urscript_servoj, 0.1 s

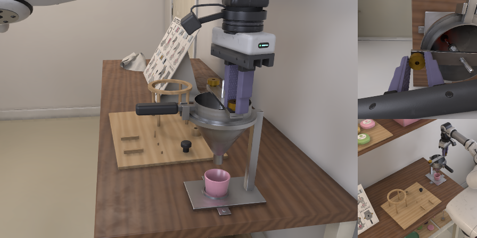R joints 65 117 -98 65 -63 94 166, 764 -321 235, 1 -1 -100, -22 97 -1, 25. Torso joints 632. Camera 554 -842 429, 19 90 -38, 98 -20 2
servoj([1.1416, 2.0448, -1.7124, 1.1288, -1.0922, 1.6451, 2.8898])
rq_move(198)
set_torso([0.632])

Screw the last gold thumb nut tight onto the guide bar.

servoj([1.1456, 2.0449, -1.7110, 1.1367, -1.0918, 1.6424, 2.8863])
rq_move(163)
